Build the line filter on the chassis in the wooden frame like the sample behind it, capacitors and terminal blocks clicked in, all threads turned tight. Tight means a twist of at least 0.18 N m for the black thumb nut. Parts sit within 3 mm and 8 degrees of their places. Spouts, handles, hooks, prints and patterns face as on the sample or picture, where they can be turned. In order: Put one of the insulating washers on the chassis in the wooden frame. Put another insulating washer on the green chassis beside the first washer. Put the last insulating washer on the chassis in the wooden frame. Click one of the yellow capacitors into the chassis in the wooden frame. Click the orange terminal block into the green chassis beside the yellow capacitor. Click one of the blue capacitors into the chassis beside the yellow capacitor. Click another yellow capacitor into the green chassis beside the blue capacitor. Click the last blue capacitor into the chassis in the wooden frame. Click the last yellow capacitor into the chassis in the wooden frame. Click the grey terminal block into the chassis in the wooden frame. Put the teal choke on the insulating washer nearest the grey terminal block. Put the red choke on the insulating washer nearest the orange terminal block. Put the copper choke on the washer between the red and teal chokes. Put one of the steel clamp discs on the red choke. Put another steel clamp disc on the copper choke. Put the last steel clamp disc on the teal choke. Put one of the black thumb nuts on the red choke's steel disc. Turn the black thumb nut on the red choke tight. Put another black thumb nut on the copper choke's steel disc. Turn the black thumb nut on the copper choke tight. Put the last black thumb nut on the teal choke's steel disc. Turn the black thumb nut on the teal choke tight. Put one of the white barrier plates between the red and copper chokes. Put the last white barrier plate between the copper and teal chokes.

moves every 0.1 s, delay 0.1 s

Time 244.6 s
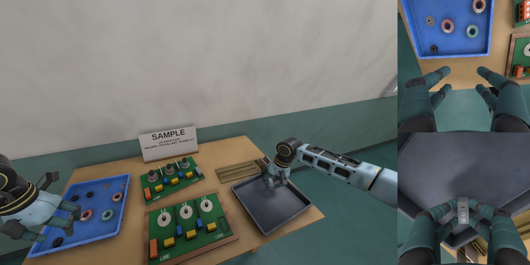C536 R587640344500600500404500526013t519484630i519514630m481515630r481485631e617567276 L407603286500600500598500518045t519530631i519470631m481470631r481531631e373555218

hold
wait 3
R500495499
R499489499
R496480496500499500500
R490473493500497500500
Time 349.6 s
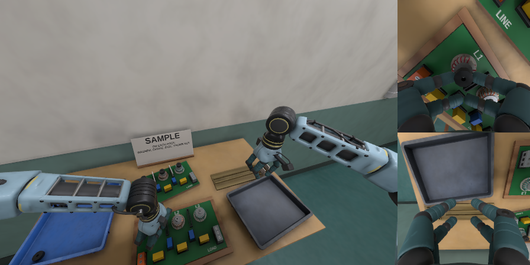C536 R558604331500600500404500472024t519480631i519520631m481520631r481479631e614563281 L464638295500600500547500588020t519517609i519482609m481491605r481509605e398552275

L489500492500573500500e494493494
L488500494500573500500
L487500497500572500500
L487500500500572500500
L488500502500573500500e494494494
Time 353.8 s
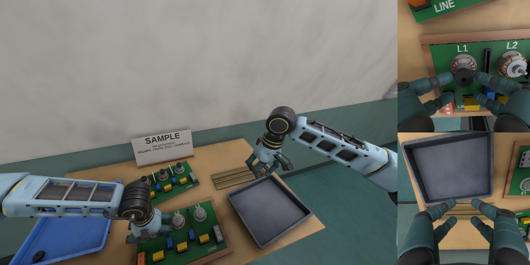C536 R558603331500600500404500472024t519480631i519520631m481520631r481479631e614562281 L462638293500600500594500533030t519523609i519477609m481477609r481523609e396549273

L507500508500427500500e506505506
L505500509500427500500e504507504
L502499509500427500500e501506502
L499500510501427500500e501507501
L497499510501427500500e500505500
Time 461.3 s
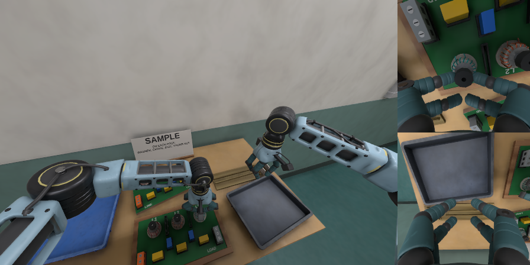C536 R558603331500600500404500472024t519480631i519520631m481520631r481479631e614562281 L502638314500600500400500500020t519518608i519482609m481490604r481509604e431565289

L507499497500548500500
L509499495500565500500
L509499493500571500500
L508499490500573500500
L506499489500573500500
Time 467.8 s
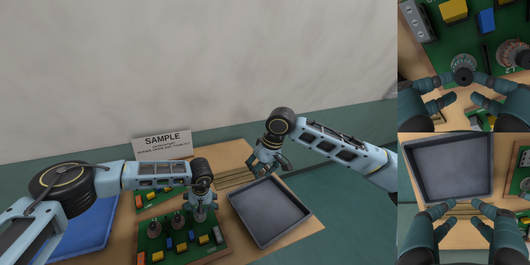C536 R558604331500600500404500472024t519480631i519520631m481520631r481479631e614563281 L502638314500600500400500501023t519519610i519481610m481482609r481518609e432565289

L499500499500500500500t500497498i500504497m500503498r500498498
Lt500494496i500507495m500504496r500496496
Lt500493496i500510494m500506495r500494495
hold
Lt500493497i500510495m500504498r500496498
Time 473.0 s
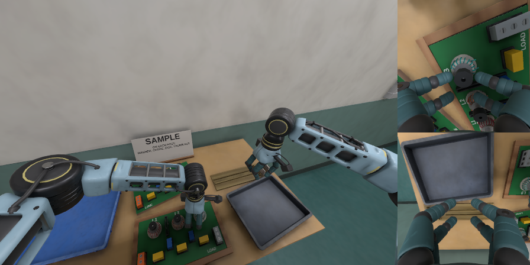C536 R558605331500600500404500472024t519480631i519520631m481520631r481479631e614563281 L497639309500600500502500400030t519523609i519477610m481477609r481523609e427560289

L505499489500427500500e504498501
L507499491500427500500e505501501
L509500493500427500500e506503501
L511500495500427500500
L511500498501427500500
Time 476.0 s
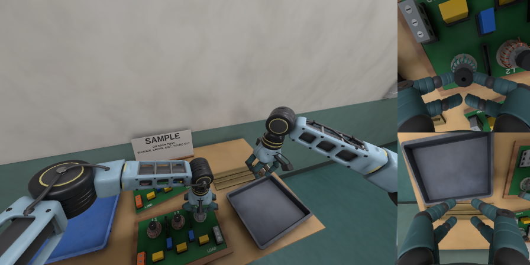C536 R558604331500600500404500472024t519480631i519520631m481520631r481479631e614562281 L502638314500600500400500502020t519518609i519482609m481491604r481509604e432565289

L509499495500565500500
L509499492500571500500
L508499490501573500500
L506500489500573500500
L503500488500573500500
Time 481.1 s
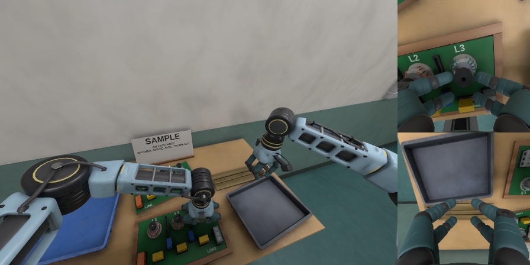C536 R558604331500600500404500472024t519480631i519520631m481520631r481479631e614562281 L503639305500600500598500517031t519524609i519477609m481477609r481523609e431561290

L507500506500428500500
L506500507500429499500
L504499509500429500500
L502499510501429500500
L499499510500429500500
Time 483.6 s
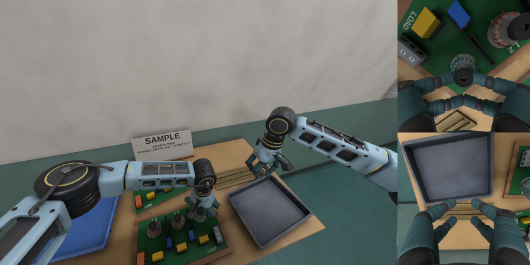C536 R558604331500600500404500472024t519480631i519520631m481520631r481479631e614562281 L504639313500600500418500557018t519517608i519483608m481495603r481505603e434565289

L504499488500571500500
L502499488501571500500
L499499487500571500500
L497499488500571500500
L495499488500571500500
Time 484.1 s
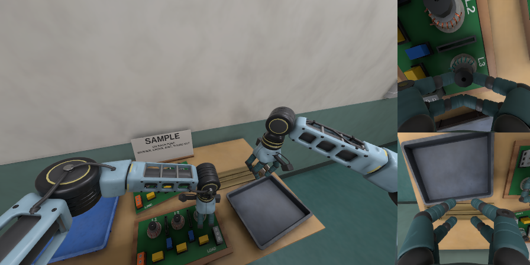C536 R558604331500600500404500472024t519480631i519520631m481520631r481479631e614562281 L506639309500600500512500599018t519517608i519483608m481495603r481505603e435563290

L492499490500571500500
L490499492500571500500
L489499494500572500500
L488499496500572500500
L488499499500571500500
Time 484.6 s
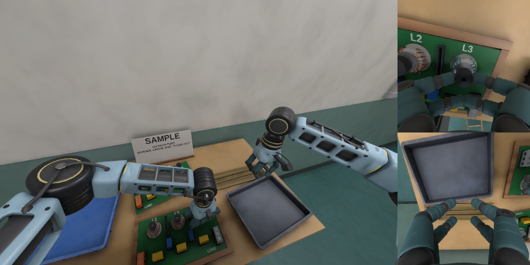C536 R558604331500600500404500472024t519480631i519520631m481520631r481479631e614562281 L503639305500600500594500535018t519517608i519483608m481495603r481505603e432562290

L488499501500571500500
L489499504500571500500
L490499506500571500500
L492499507500571500500
L494499509500571500500
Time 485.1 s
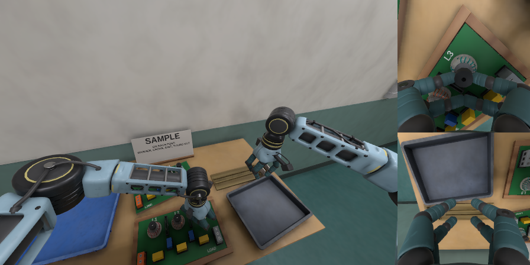C536 R558604331500600500404500472024t519480631i519520631m481520631r481479631e614562281 L499639306500600500574501433018t519517608i519483608m481495603r481505603e428560289

L496499510500571500500
L499499510500571500500
L501499510500572500500
L504499510500572500500
L506499508500572500500
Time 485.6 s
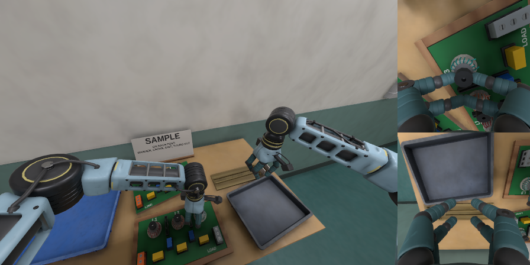C536 R558604331500600500404500472024t519480631i519520631m481520631r481479631e615562281 L497639311500600500475500403018t519517608i519483608m481495603r481505603e428560289

L507499507500567500500
L505499504500547500500
L503499501500524500500
hold
hold
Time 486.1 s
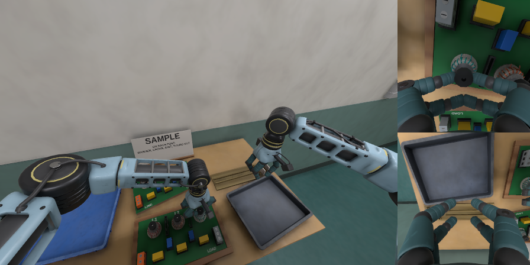C536 R558604331500600500404500472024t519480631i519520631m481520631r481479631e614562281 L499639314500600500411500455018t519517608i519483608m481495603r481505603e430561290

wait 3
Lt500492495i500513491m500505496r500495496
Lt500499500i500499500m500501500r500501500
Lt500502500i500498500m500498500r500502500
Lt500504500i500496500m500496500r500504500
Lt500506500i500494500m500488502r500511502
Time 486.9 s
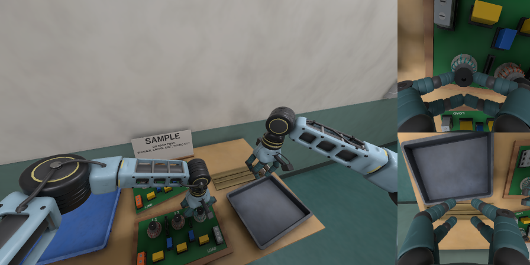C536 R558604331500600500404500472024t519480631i519520631m481520631r481479631e614562281 L500639314500600500410500456023t519519608i519480609m481494604r481507604e431561290

Lt500506501i500494501m500487504r500513504
Lt500503500i500498500m500488504r500511504
Lt500499500m500492503r500507503
Lm500495502r500504502
Li500501500
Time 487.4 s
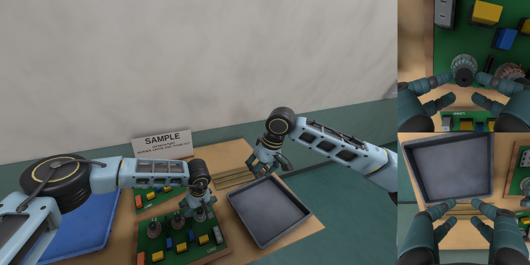C536 R558604331500600500404500472024t519480631i519520631m481520631r481479631e614562281 L500639314500600500410500456032t519524609i519476609m481479608r481521608e431561290

Lr500502501
Lm500499501
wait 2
L496499496500476500500e498496500
L493499494500452500500
L492499491500434500500
L493500489500430500500
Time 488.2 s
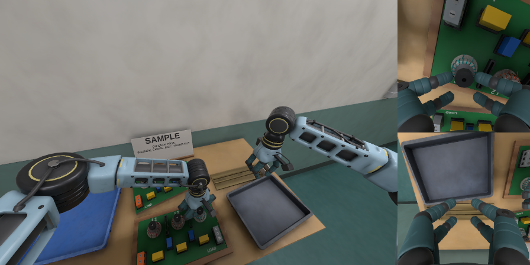C536 R558603331500600500404500472024t519480631i519520631m481520631r481479631e614562281 L499638313500600500424500435030t519523609i519477609m481477609r481523609e430559290

L495500489500429500500
L498500488500429500500
L500499488500429500500
L503499488500429500500
L505499489500429500500
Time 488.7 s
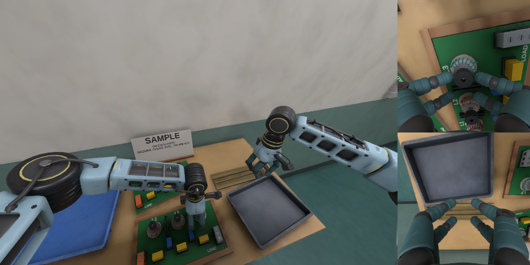C536 R558603331500600500404500472024t519480631i519520631m481520631r481479631e614562281 L497638308500600500521500402030t519523609i519477609m481477609r481523609e427559289

L507500491500429500500
L508500493500429500500
L509500494500433500500t500496500i500505500m500505500r500495500
L506499496500453500500
L503499498501476500500t500496501i500505500m500505500r500495500
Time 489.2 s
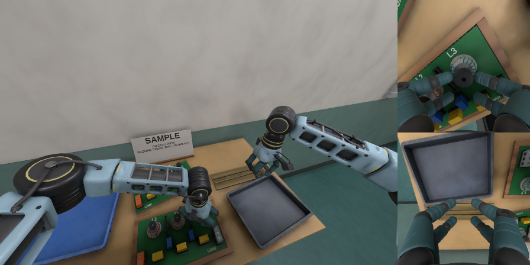C536 R558603331500600500404500472024t519480631i519520631m481520631r481479631e614562281 L500638305500600500596500472028t519522609i519478609m481478609r481522609e429560289

Lt500496500i500500501m500505500r500495500
Lt500501500i500499500m500505500r500495500
Lm500505500r500495500
Lt500501500m500505500r500495500
Lm500505500r500495500
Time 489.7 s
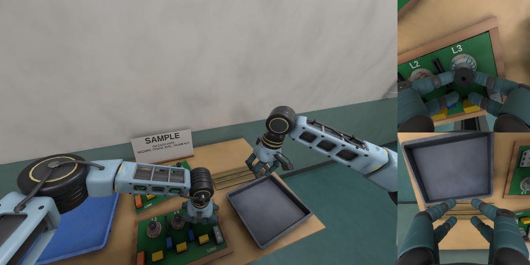C536 R558603331500600500404500472024t519480631i519520631m481520631r481479631e614562281 L501638305500600500600500493024t519520609i519479610m481485609r481514609e430560290

Lm500505500r500495500
Lm500505500r500495500
Lm500505500r500495500
Lm500505500r500495500
Lt500494496i500510494m500507494r500493494
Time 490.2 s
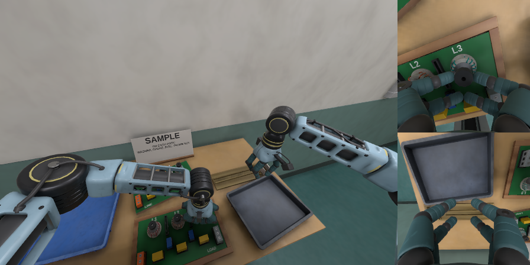C536 R558603331500600500404500472024t519480631i519520631m481520631r481479631e614562281 L501638305500600500600500493025t519520609i519479609m481492609r481507609e430560290

Lt500488491i500518487m500514486r500487486
Lt500484488i500522481m500518479r500482480
Lt500486489i500521482m500517481r500483482
Lt500486490i500521483m500517483
Lr500483484
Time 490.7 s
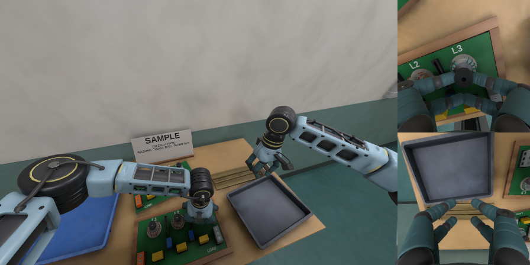C536 R558603331500600500404500472024t519480631i519520631m481520631r481479631e614562281 L501638305500600500600500493018t519517607i519483608m481495607r481505606e430560289

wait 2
L499499499500503500500
L496499500500520500500
L493499501500540500500
L491499502500554499500
L491499504500559499500
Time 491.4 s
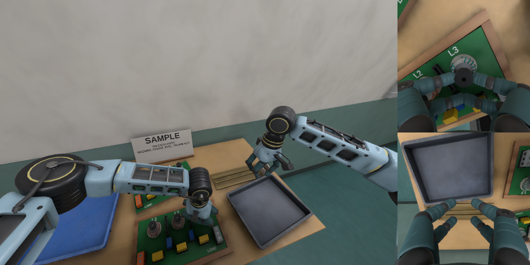C536 R558603331500600500404500472024t519480631i519520631m481520631r481479631e614562281 L500639305500600500593500464018t519517607i519483608m481495607r481504606e429560289

L492499505500560500500
L493498507500560500500
L495498508500560500500e500495500
L497499508500557500500
L498499505501540500500
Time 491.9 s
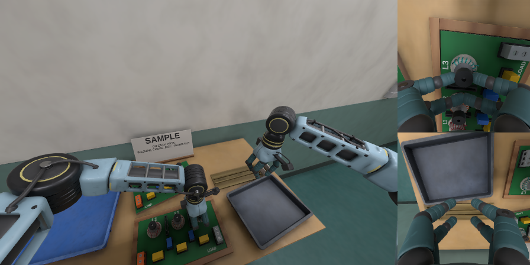C536 R558604331500600500404500472024t519480631i519520631m481520631r481479631e614562281 L497639308500600500529500404018t519517607i519483608m481495607r481504606e427560289

L499499502500521500500
hold
hold
hold
L500498502500519500500
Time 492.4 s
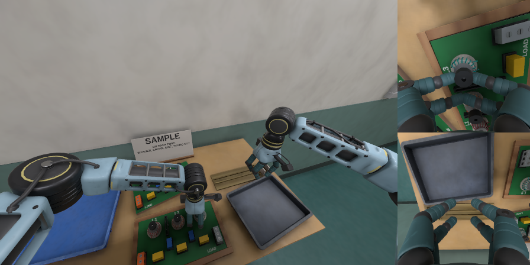C536 R558604331500600500404500472024t519480631i519520631m481520631r481479631e614562281 L497639309500600500502500400018t519517607i519483608m481495607r481504606e428559289

L501498505500538500500
L502499507500551499500
L503499507500551499500
L502498504500537500500
hold
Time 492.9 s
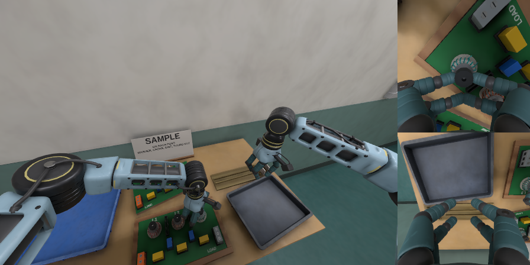C536 R558604331500600500404500472024t519480631i519520631m481520631r481479631e615562281 L498639312500600500448500415018t519517607i519483608m481495607r481504606e429560289

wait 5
L500498499
hold
L500497498
hold
hold
hold
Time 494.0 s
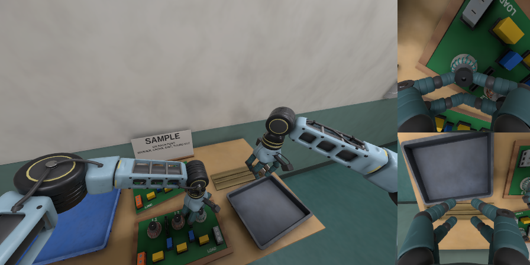C536 R558604331500600500404500472024t519480631i519520631m481520631r481479631e615562281 L498639312499600500440500420018t519517607i519483608m481495607r481504606e429560289

L502498501500522499500
L505498503500540499500
L504498502500537500500
L503498500500521500500
L501498499
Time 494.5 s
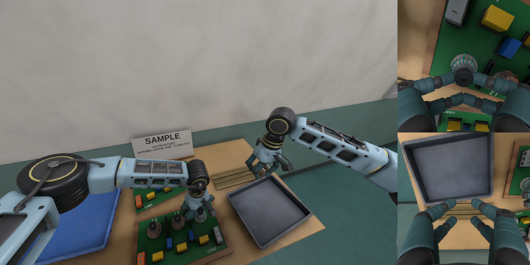C536 R558604331500600500404500472024t519480631i519520631m481520631r481479631e615562281 L499639313500600500418500443018t519517607i519483608m481495607r481504606e430560289

hold
hold
R503499503t500505500i500495500m500495500r500506500 Lt500489493i500517487m500514488r500487488
R508499508500501500500 Lt500496498i500506496m500505496r500495496
R516499518500502500500t500505500i500495500m500495500 Lt500501500i500499500m500499500r500501500
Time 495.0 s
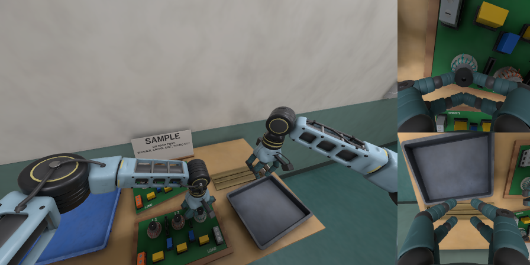C536 R559604332500600500404500472020t519482631i519518631m481519631r481482631e615562281 L499639313500600500415500448018t519517608i519483608m481495607r481505606e431560289

R523500527500503500500t500503499i500495499m500495499r500506498 Lt500503500i500497500m500497500r500503500
R529504535500504499500t500509497i500486495m500486495r500514495 Lt500504500i500495500m500495500r500505500
R531510539500504499500t499500500i500499500m500499500r500500499 Lt500507501i500493501m500485500r500515501
R532521540501504499500t500498501i500503501r500497501 Lt500506502i500495501m500486501r500514502
R533530540501504500500 L498498499t500502500i500499500m500489501r500512501
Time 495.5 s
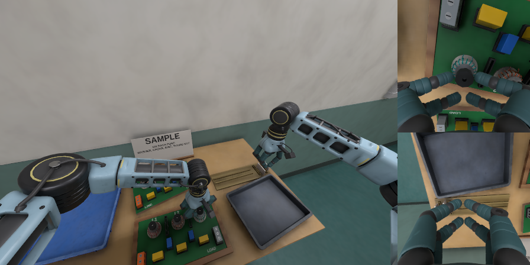C536 R570606346499600499403499477005t518488630i519509629m481510629r481491629e613563283 L499639313500600500414500449031t519524609i519477609m481485608r481514608e430560290

R534536540501504499500 L499494499500499500500t500498500i500501500r500506501
R534538540501504499500r500498501 L499487499500497500500
R532539539502504499500 L499477499500494500500
R529537535502504499500 L498467498500492500500
R523530527 L493461496500491500500m500499501
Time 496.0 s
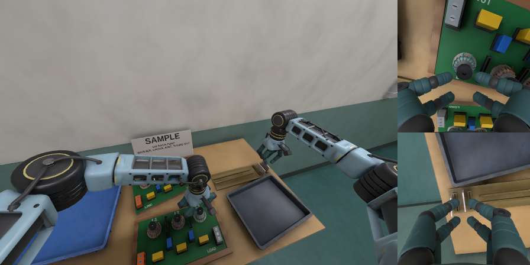C536 R585622364499600499401499483013t519485631i519514631m481514631r481486631e607568289 L499633313500600500417500445030t519523609i519477609m481478608r481523609e430558289

R516521518 L486458494500490500500
R508511509 L473458489500490500500
L462457485500488500500
L452458482499483500500e454475479
R499499499 L447460480499478500500
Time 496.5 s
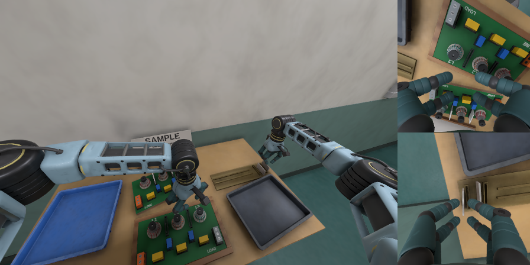C536 R591630370500600499401500485013t519485631i519514631m481514631r481486631e601571294 L489615310500600501427501432030t519523609i519477609m481477609r481523609e419548286

L446468479499474500500
L446477479499472501500
L446488479499471501500
L445495479499471501500
L445499479499471501500
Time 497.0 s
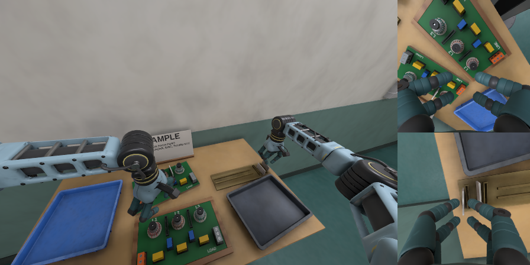C536 R591630370500600500401500485013t519485631i519514631m481514631r481486631e601571294 L466604301501600501459501409030t519523609i519477609m481477609r481523609e398542272

L445500479499471500500e462505453
L445500479499472500500e466507450
L445500478499472501500e469510447
L445500478499472501500e473514445
R500499499500501500500 L446501479499471501500e478517445
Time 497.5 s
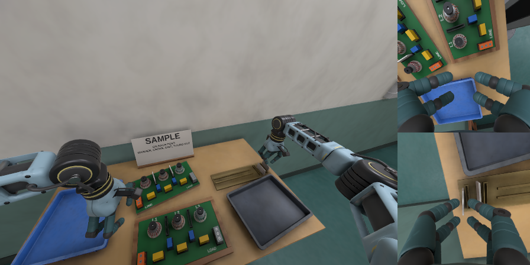C536 R591630370500600500401500485013t519485631i519514631m481514631r481486631e601571294 L442603293501600501501501400030t519523609i519477609m481477609r481523609e380544251

L446501479499471501500e483518444
L446501479499471501500
L445500479499471500500
L446500479500472501500
L447500479499473501500
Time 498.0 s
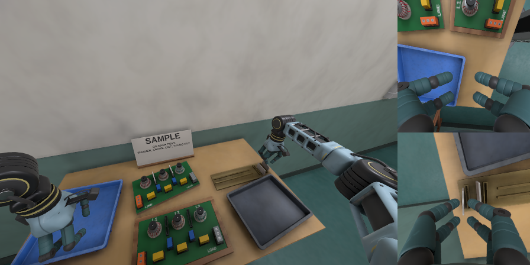C536 R591630371500600500401500486013t519485631i519514631m481514631r481486631e601571295 L418603284501600501544500410030t519523609i519477609m481477609r481523609e373553225

L451501481499474501500
L461501485499479501500
L473501489500485501500
L485500493
hold
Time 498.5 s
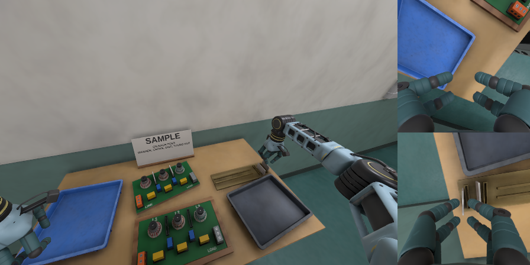C536 R591630371500600500401500486013t519485631i519514631m481514631r481486631e601571295 L401604278501600501570500428030t519523609i519477609m481477609r481523609e374560207

hold
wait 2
L500500499
R499499499 L500501499
L501502500
hold
